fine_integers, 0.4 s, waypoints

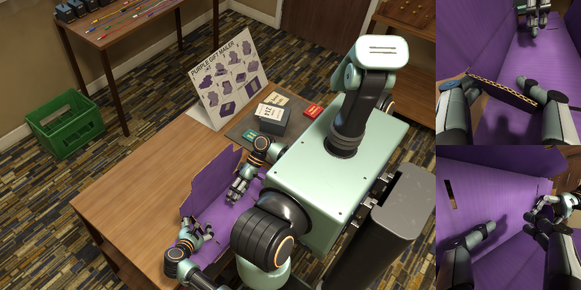R 339 -54 856, -2 71 -70, -4 70 71, 46, tips 0 -30 144, 12 33 147, -12 33 147. L 376 90 839, 30 -84 -45, -95 -20 -25, 42, tips 0 22 142, 12 -39 146, -12 -36 147. Base. Camera -63 524 2010, 41 -49 -77, -77 -64 0
33918,-5417,85596,732,-28938,-12148,4576,0,-3001,14352,1152,3293,14683,-1152,3277,14675,37639,9000,83941,16961,-16027,12744,4192,0,2162,14248,1152,-3881,14622,-1151,-3600,14668,0,0,0

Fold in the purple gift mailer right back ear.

34054,-7705,87913,1164,-28868,-12785,8513,0,-6939,14349,1152,3259,14665,-1151,3351,14672,37394,9149,82610,17127,-16138,12495,2700,0,2074,14292,1152,-3113,14560,-1151,-2135,14461,3,-2,-1
